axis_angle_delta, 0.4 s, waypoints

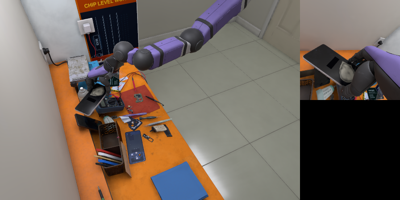R 738 36 226, 12 8 -99, 71 -70 3, 68, tips 13 6 123, 21 89 123, 5 88 123, -12 86 120, -27 84 106. Base. Camera 809 706 877, -29 -60 -74, -90 43 0

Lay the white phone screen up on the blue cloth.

position: -1.4 9.7 -1.3; rotation: 0.01 0.00 1.00 11.5; gripper: 5.4; thumb: 0.4 4.3 -1.2; index: -0.1 -2.4 0.1; middle: -0.1 -1.5 -0.2; ring: 0.0 -0.6 0.0
base: 0.0 0.0 0.0
